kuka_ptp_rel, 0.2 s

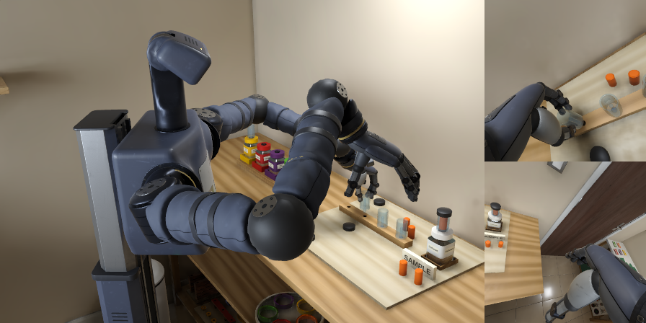R joints 110 45 -76 116 -100 97 -111, 487 -149 389, 0 0 -100, 100 0 0, 96, tips 15 -12 123, 21 106 124, 4 106 125, -13 107 122, -28 104 102. L joints 74 69 -88 108 43 -75 88, 539 405 100, 0 0 -100, -76 -65 0, 24, tips 15 -27 124, 24 -66 126, 7 -66 125, -10 -40 62, -21 -40 56. Torso joints 672. Base. Camera 323 -1098 857, -10 92 -39, 99 9 -5

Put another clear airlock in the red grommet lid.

R: PTP_REL {A1 0.09, A2 -0.15, A3 0.02, A4 -0.10, A5 0.05, A6 0.09, A7 0.02}
L: PTP_REL {A1 3.17, A2 6.45, A3 1.33, A4 3.65, A5 3.95, A6 0.46, A7 -6.30}
L: GRIP(9.8)
L: SET_thumb({thumb_x 0.9, thumb_y -2.2, thumb_z -0.2})
L: SET_index({index_x 0.1, index_y 0.7, index_z -1.1})
L: SET_ring({ring_x 0.0, ring_y 0.0, ring_z -1.7})
L: SET_little({little_x -0.6, little_y 0.1, little_z -1.2})
